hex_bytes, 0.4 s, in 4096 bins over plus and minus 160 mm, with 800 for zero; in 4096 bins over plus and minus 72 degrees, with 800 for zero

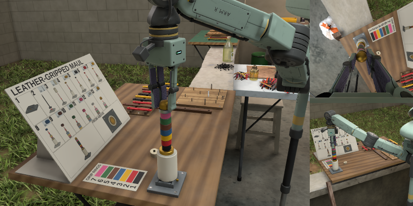R 15 251 622, 0 100 0, -72 0 69, 27. Base. Camera 492, -1 38 92, 100 4 0

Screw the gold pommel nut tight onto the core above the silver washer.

7F98068037FF800D14DB6800800800
